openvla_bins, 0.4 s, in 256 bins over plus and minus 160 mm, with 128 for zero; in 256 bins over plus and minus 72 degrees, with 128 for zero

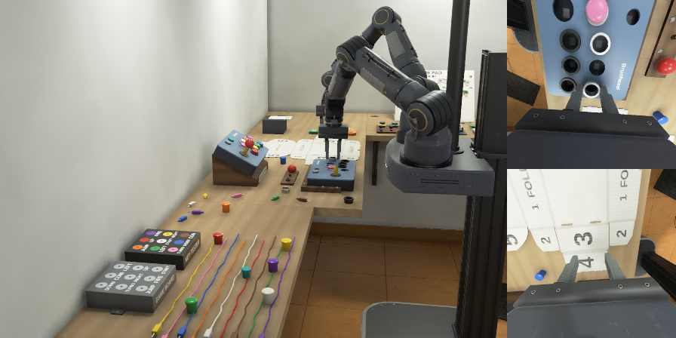R 319 -152 2399, 2 96 28, 98 3 -19, 50. L 309 -51 2228, 1 96 27, -98 -4 19, 32. Base. Camera 640, -2 -96 -28

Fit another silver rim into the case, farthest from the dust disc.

128 128 128 128 128 128 115 128 136 130 128 128 128 0 128 128 128
